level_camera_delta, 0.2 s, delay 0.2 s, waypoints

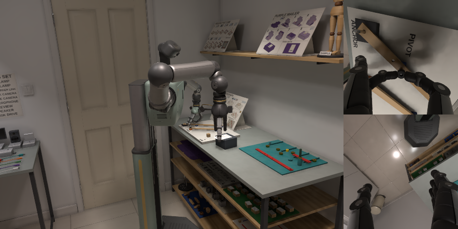R 204 449 1237, 0 100 -1, 20 1 98, 126, tips 0 -75 145, 23 74 147, 0 74 147, -23 74 147. L 180 745 2358, -4 100 -2, 89 4 45, 11, tips 0 16 128, 23 -83 143, 0 -13 130, -23 -87 141. Base. Camera 800, -1 27 96, 100 5 0

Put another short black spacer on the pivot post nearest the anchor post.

R500500500501500500500 L500508500501499500489t500490494i500495496m500518489r500497499 B500500500
